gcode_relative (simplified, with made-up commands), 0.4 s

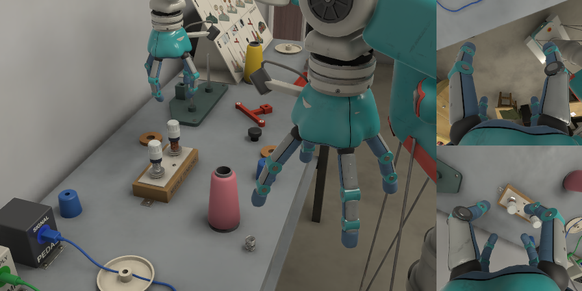R 590 -200 187, -1 -1 -100, 64 77 -1, 75, tips 0 -48 123, 40 0 123, 0 40 123, -40 0 123. L 446 298 282, 0 0 -100, 0 -100 0, 126, tips 0 73 123, 73 0 123, 0 -73 123, -73 0 123. Base. Camera 612 698 599, -11 -84 -52, -99 13 -1

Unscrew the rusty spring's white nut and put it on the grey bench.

T1 G91 G1 X0.9 Y1.2 Z-0.3 A-0.1 B0.0 C-1.0 S47.3
T1 M100 (thumb) 0.0 14.3 0.1
T1 M100 (index) -7.2 0.0 0.2
T1 M100 (middle) 0.0 -7.2 0.2
T1 M100 (ring) 7.2 0.0 0.2
T2 G91 G1 X-0.3 Y2.7 Z-0.4
